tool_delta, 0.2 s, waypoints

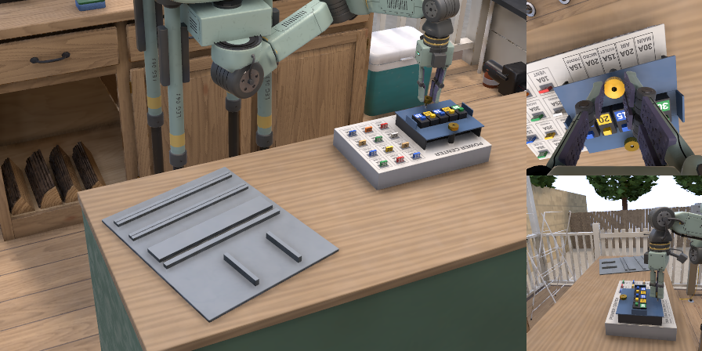R 456 1011 1873, 1 100 0, 99 -1 14, 23. Base. Camera 2005, 1 56 83, 100 -2 0

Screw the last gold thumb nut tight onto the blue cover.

R500500504500500500477 B500500500
